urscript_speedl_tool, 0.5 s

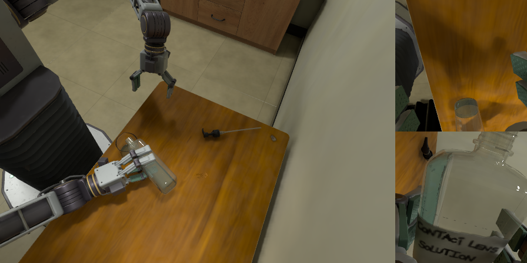R -87 650 282, 88 -1 48, -1 -100 1, 80. L -106 663 559, -7 93 -37, 98 -1 -20, 112. Camera 1524, 7 85 51, 100 -8 0

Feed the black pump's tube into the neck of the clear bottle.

speedl(in_tool([0.005, 0.029, -0.001, -0.09, 0.00, -0.34]), a=5) # right
rq_move(87) # right
speedl(in_tool([0.000, 0.000, 0.000, 0.00, 0.00, 0.00]), a=5) # left
rq_move(0) # left
